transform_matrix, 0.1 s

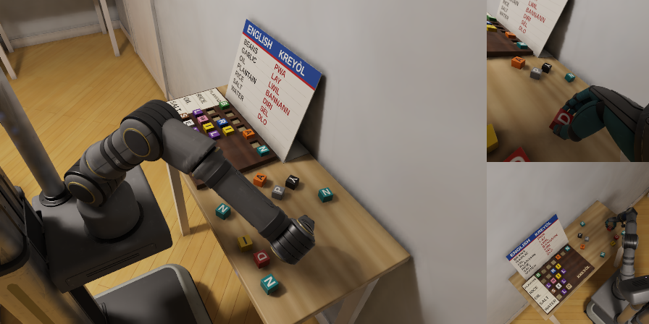R 419 -275 62, -9 31 -95, 97 26 0, 26, tips 13 20 105, 18 58 105, 3 59 105. Base. Camera 102 -632 755, 34 64 -69, 88 -47 0
matrix: -0.245 0.966 -0.087 0.419 0.914 0.260 0.312 -0.275 0.324 -0.003 -0.946 0.062; gripper: 0.026; thumb: 0.013 0.020 0.105; index: 0.018 0.058 0.105; middle: 0.003 0.059 0.105
base: 0.000 0.000 0.000

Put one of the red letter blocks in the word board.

matrix: -0.245 0.966 -0.088 0.419 0.913 0.260 0.314 -0.275 0.326 -0.003 -0.945 0.065; gripper: 0.011; thumb: 0.014 0.032 0.102; index: 0.017 0.050 0.104; middle: 0.004 0.055 0.104
base: 0.000 0.000 -0.001
